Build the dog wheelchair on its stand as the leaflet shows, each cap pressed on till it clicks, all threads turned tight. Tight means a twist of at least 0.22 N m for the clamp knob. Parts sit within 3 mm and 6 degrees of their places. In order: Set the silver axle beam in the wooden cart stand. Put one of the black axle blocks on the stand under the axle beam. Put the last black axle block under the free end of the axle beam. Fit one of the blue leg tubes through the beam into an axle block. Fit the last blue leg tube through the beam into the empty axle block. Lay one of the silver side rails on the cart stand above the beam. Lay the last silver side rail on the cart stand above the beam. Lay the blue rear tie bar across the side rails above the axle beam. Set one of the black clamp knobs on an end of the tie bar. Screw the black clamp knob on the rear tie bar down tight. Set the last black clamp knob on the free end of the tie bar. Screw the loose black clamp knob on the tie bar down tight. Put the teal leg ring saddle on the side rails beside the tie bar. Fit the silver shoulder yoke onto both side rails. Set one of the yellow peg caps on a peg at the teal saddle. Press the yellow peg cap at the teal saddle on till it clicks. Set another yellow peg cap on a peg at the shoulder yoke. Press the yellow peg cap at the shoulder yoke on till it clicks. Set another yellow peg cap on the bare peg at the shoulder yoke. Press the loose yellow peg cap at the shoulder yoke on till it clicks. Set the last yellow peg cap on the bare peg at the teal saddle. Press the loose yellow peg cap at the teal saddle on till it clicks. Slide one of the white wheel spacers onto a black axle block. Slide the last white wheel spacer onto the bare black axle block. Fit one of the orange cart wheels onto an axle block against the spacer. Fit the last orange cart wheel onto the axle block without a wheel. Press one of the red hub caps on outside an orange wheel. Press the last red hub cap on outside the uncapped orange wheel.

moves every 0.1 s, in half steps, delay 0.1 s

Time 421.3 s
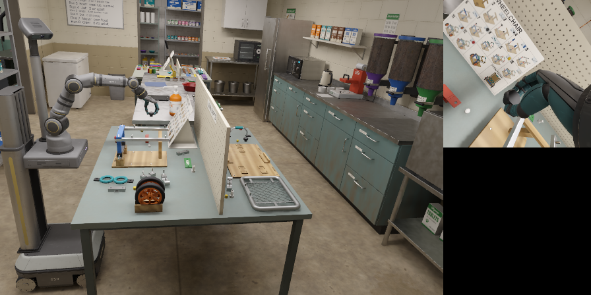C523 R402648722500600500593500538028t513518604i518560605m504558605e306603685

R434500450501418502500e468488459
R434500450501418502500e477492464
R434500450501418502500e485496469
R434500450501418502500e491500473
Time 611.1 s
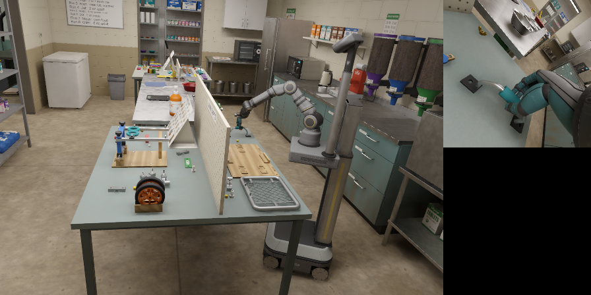C523 R549690807500600500480500598020t513521605i518553605m503554605e624603770

Rt501514497i500495498m500495499
Rt501514496i500493497m500495498
Ri500493498m500494498
hold
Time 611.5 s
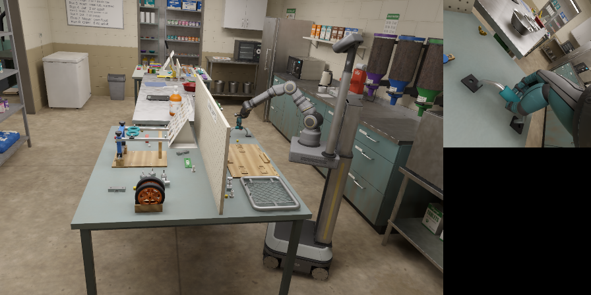C523 R549690807500600500480500598017t513524604i518554605m503554605e624603770

hold
R500478500t500512497i499493498m501494498
R500454500
R501428502e526476496
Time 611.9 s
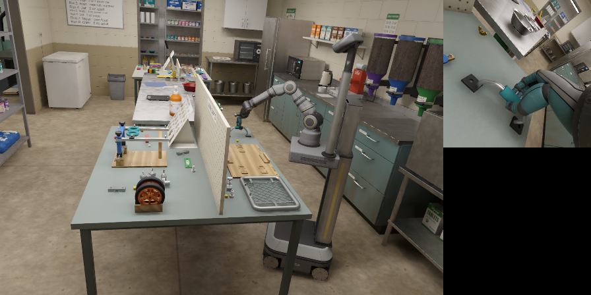C523 R549689807500600500479500598017t513524604i518554605m503554605e624603770

R504414498500498500500
R509400485500492500500
R517392469500480500500
R531394444500462500500
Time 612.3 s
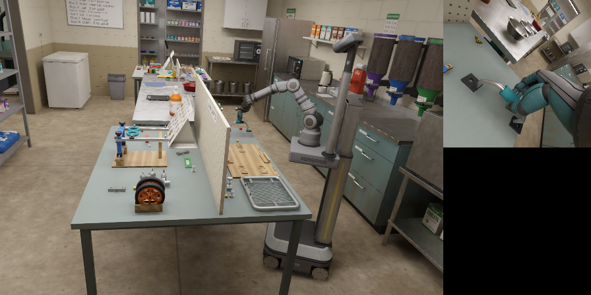C523 R550674806500600500477500597017t513524604i517554605m504553605e631596767

R542400424500446500500
R549408408499436498500
R553412402499432498500
R554414402499430498500
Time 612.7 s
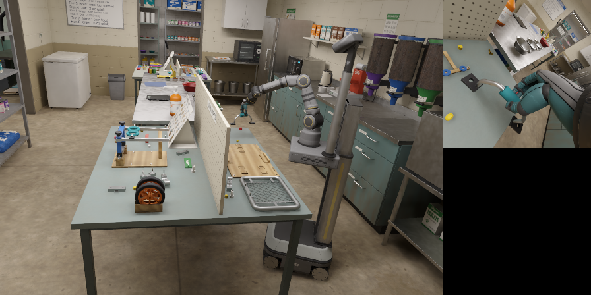C523 R555660796500600500454500589017t513524604i517554605m504553605e643587759

R554416402499430498500
R553414402500430500500
R548414402500430500500
R545414405498432501500
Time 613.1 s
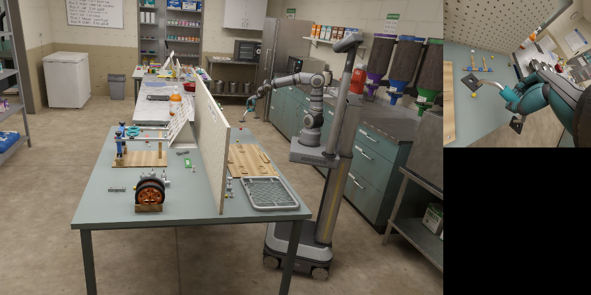C523 R565646780501600500424501565017t513524604i517554605m504553605e658582739

R542420413498438501500
R536436431498450501500
R527454450498464501500
R514474470497478499500
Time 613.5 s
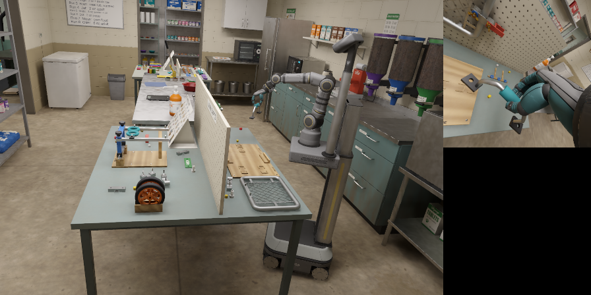C523 R572632764500600501405500532017t513524604i517554605m504553605e671584727

R505488487
hold
hold
hold
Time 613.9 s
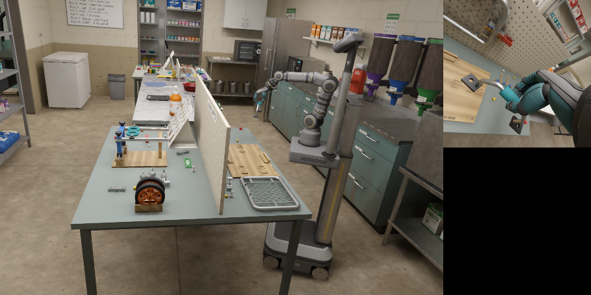C523 R574630761500600500403500525017t513524604i517554605m504553605e672584727

B499501499
B497502497
B493504494
B489507491
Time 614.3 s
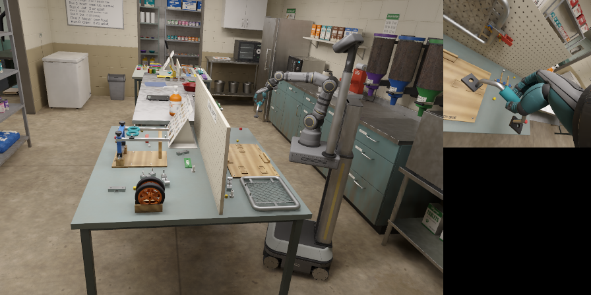C523 R575630761500600500403501526017t513524604i517554605m504553605e673584726

B485510487
B482513483
B478515480
B474517477
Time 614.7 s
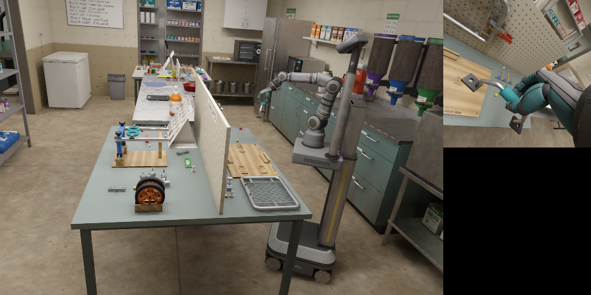C523 R581630759500600500404500530017t513524604i517554605m504553605e676584722

B471519474
Ri500494498m500493497 B468522471
B465525469
B461527466
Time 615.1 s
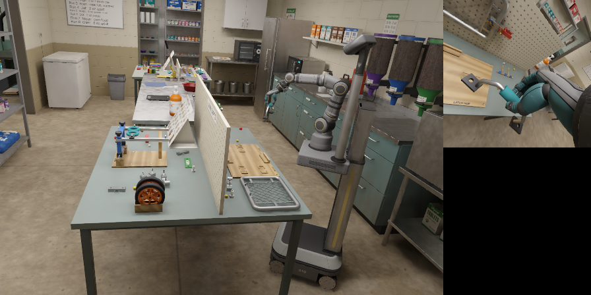C523 R594630755500600500407500538017t513523604i518554605m503553605e687584707

R500498500 B458529463
B456531460
B454533457
B451534455
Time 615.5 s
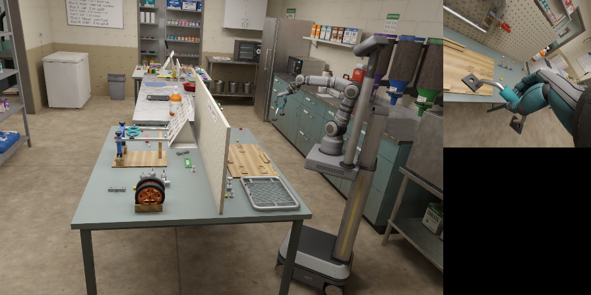C523 R609630748500600500412500547017t513523604i518554605m503553605e695584694

B448536453
B446538451
B445540449
B443541448
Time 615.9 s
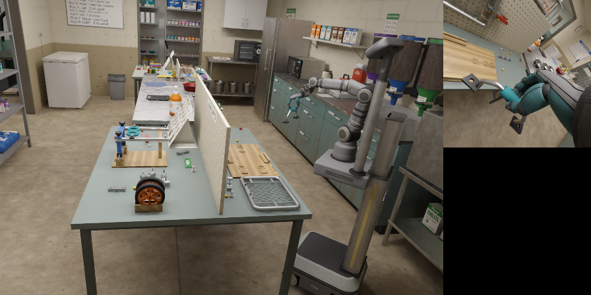C523 R627630736500600500419500559017t513523604i518554605m503553605e705584672

B441542447
B440543445
B439544444
B438545443
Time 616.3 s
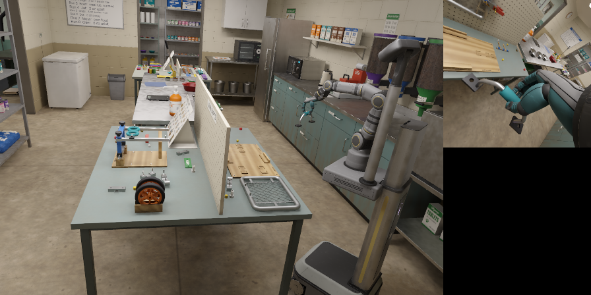C523 R649630718500600500431500572017t513523604i518554605m503553605e714584638

B437546443
B437546442
B436546442
B436546441
